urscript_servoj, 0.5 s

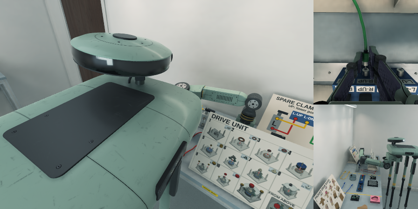R joints -8 100 81 100 73 97 93, 573 -340 56, -10 1 -100, 11 99 0, 14. Torso joints 615. Base. Camera -179 -252 681, 72 42 -55, 51 -86 2
servoj([-0.1441, 1.7447, 1.4181, 1.7422, 1.2742, 1.6895, 1.6174])
rq_move(226)
set_torso([0.615])
set_base([0.000, 0.000, 0.0000])

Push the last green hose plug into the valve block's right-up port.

servoj([-0.1408, 1.7450, 1.4214, 1.7215, 1.2783, 1.6937, 1.6349])
rq_move(240)
